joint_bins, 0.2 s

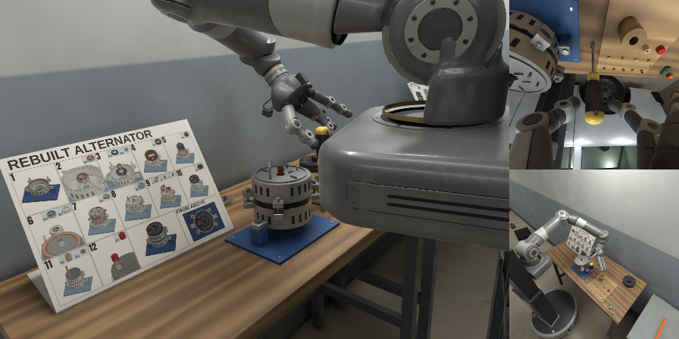R joints -3 74 -72 92 5 101 -5, 345 -367 197, -62 8 -78, -19 -98 6, 50, tips 0 -37 176, 30 124 157, 0 36 178, -30 125 156. Torso joints 853. Base. Camera 21 530 433, 47 -82 -31, -88 -48 -7

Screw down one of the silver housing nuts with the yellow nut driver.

124 117 123 147 153 108 127 83 128 128 128 128 128 128 128 128 128 128 128 128 128 128 128 128
